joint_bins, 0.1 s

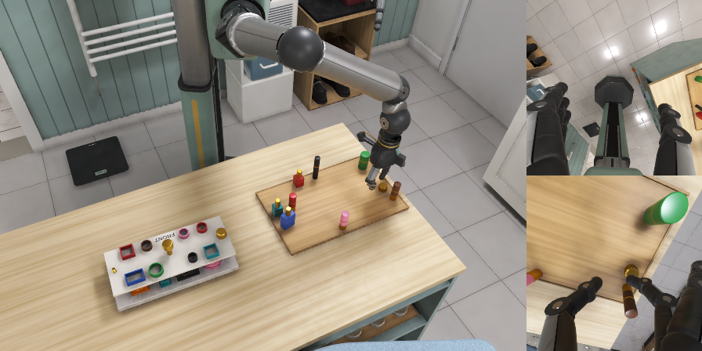R joints -45 128 19 97 -56 21 71, 504 -478 72, -1 -2 -100, 59 80 -2, 34, tips 0 -27 145, 23 102 129, 0 25 147, -23 100 132. L joints 143 10 -118 97 -67 49 -96, 485 29 315, 0 0 -100, 0 -100 0, 126, tips 0 76 145, 23 -74 147, 0 -74 147, -23 -74 147. Torso joints 725. Base. Camera 256 -1425 1122, -6 66 -75, 100 10 0

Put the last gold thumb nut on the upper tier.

122 132 131 123 131 129 130 69 128 128 128 128 128 128 128 128 128 128 128 128 128 128 128 128 128 128 128 255 128 128 128 128 128 128 128 128 128 128 128 128 128 128 128 128
